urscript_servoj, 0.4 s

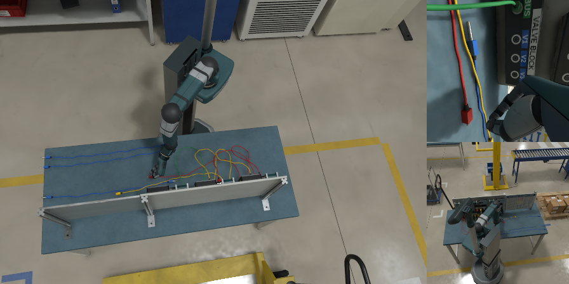R joints 88 78 106 -60 -60, 61 -534 943, -50 -52 -69, 72 -69 0, 0, tips 16 40 123, 17 51 124, 6 43 72. Torso joints 936. Base. Camera 479 -889 2802, -11 37 -92, 84 54 11
servoj([1.5289, 1.3594, 1.8423, -1.0456, -1.0462])
rq_move(255)
set_thumb([0.016, 0.040, 0.123])
set_index([0.017, 0.051, 0.124])
set_middle([0.006, 0.043, 0.072])
set_torso([0.936])
set_base([0.000, 0.000, 0.0000])

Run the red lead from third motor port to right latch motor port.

servoj([1.5302, 1.4294, 1.7820, -1.0780, -1.0191])
rq_move(254)
set_thumb([0.016, 0.038, 0.124])
set_index([0.016, 0.056, 0.125])
set_middle([0.006, 0.043, 0.074])
set_base([0.000, 0.000, 0.0002])
